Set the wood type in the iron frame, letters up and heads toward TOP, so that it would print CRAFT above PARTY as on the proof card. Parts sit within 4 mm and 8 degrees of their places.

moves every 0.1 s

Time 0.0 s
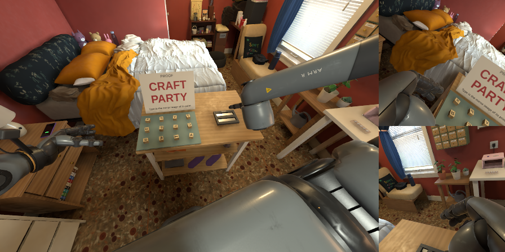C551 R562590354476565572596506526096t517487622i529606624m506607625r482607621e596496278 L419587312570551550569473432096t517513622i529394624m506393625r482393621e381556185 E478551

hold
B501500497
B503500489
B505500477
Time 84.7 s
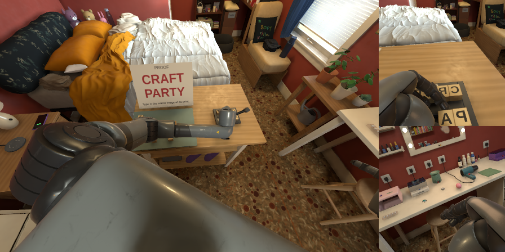C557 R635588266539565565583506444096t517487622i529606623m506607625r482607621e599494191 L564651363553584508530490405016t517476624i525431625m506455564r486458557e460601312 E527558

Lm500501507r500501505
Li501496500m500502507r500500506
Li500497500m500500506r500501506
L500497501i500497500m500500505r500501505
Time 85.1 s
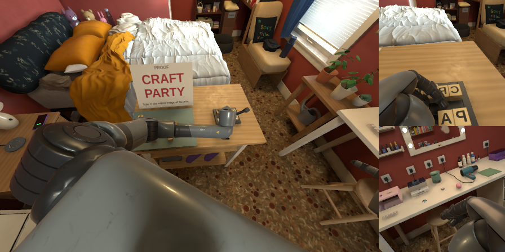C557 R635588266539565565583506444096t517487622i529606623m506607625r482607621e599494191 L564651363553584508530490405021t517479624i526428625m506457572r487459564e460601312 E527558

L500490501
L494483500497500501500i500501500
L481479497490501504500r500500501
L467480495484503507500
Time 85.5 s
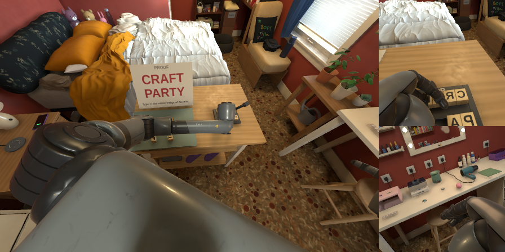C557 R635588266539565565583507444096t517487622i529606623m506607625r482607621e599494191 L559644362550587500530482406021t517480624i526427625m506457575r487459566e457599314 E527558

L456484492480505509500i500501500e469488510
L450489490479507509500e466486509
L448491490480508510500
L448493490482509510500
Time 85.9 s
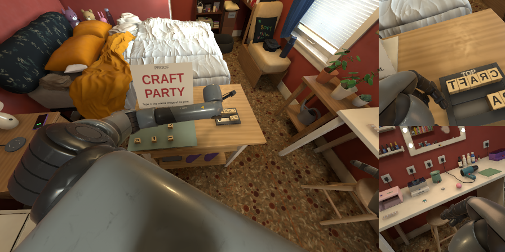C557 R635589266539565565583506444096t517487622i529606623m506607625r482607621e599494190 L538639357537588471525460412021t517480624i526428625m506457575r487459567e443595317 E527558

L448495489484511509500
L447496489487512508500
L446497489489513507500
L447498488491514506500
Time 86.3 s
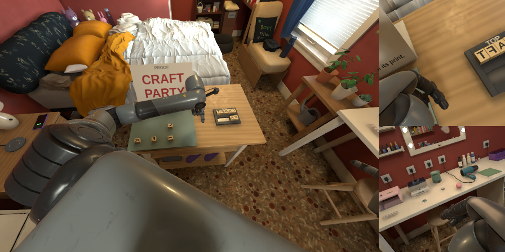C557 R635589266539565565583507444096t517487622i529606623m506607625r482607621e599494191 L518638353523585452516448416021t517480624i526428625m506457575r487459567e428589316 E527558

L447499488494515505500e461480491
L447499488497516503500e458476487
L447499487498518501500
L447500487500519499500
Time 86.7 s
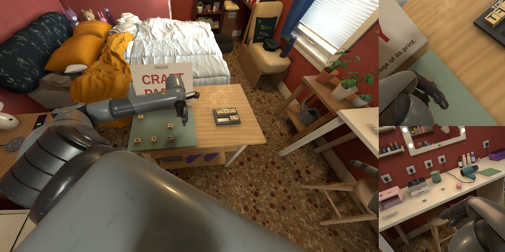C557 R635589266539565565583507444096t517487622i529606623m506607625r482607621e599494190 L495637347506583444499444417021t517480624i526428625m506457575r487459567e410580310 E527558

L447501487502520498500
L446501486504520496500
L446501486505521493500
L450501486505521491500e470435471
